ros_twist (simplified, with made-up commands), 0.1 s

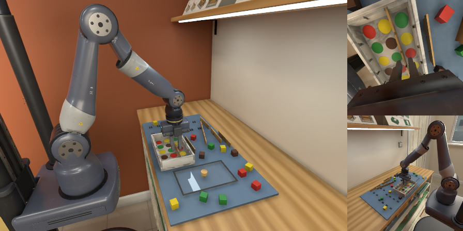R 426 65 44, 0 0 -100, 100 -1 0, 20. Base. Camera 250 -600 509, 23 88 -42, 96 -27 -5

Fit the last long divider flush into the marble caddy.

twist: {linear: {x: 0.003, y: 0.001, z: 0.013}, angular: {x: 0.00, y: 0.00, z: 0.00}}
gripper: {position: 0.022}
cmd_vel: {linear: {x: 0.000, y: 0.000}, angular: {z: 0.00}}
